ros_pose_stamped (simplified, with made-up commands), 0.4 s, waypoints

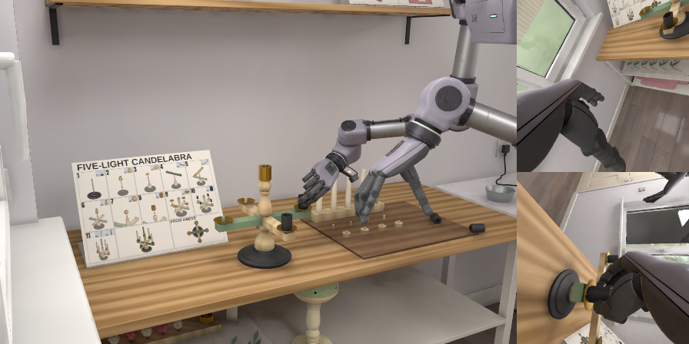R 472 -183 157, 74 5 -67, 1 100 8, 20, tips 12 30 124, 22 66 125, 5 65 125, -12 43 56, -28 40 51. L 317 326 304, -15 17 -97, -99 4 16, 96, tips 15 12 123, 26 -105 124, 5 -106 125, -16 -106 122, -40 -102 103. Base. Camera 509 1230 618, 7 -96 -26, -100 -7 0
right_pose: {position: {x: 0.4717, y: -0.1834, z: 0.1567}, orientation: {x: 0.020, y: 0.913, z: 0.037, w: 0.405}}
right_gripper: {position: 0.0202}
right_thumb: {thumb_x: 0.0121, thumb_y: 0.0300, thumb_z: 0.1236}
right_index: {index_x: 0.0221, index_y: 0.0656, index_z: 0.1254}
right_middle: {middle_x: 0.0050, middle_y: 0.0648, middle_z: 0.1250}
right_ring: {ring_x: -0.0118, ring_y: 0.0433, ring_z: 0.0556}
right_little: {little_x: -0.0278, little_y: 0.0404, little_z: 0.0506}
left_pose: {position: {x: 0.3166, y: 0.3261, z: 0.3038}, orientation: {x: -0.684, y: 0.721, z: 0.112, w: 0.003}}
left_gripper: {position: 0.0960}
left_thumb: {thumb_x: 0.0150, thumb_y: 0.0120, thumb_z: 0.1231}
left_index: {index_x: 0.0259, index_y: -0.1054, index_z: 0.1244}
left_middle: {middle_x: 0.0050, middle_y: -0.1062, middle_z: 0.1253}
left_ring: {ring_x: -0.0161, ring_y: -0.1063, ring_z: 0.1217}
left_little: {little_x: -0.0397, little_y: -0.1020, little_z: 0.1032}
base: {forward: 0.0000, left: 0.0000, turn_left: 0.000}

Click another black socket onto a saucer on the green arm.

right_pose: {position: {x: 0.4737, y: -0.1832, z: 0.1567}, orientation: {x: 0.021, y: 0.912, z: 0.037, w: 0.408}}
right_gripper: {position: 0.0075}
right_thumb: {thumb_x: 0.0125, thumb_y: 0.0300, thumb_z: 0.1235}
right_index: {index_x: 0.0221, index_y: 0.0667, index_z: 0.1255}
right_middle: {middle_x: 0.0050, middle_y: 0.0658, middle_z: 0.1250}
right_ring: {ring_x: -0.0115, ring_y: 0.0416, ring_z: 0.0562}
right_little: {little_x: -0.0274, little_y: 0.0396, little_z: 0.0513}
left_pose: {position: {x: 0.3172, y: 0.3258, z: 0.3034}, orientation: {x: -0.684, y: 0.721, z: 0.112, w: 0.003}}
base: {forward: 0.0006, left: 0.0002, turn_left: 0.000}
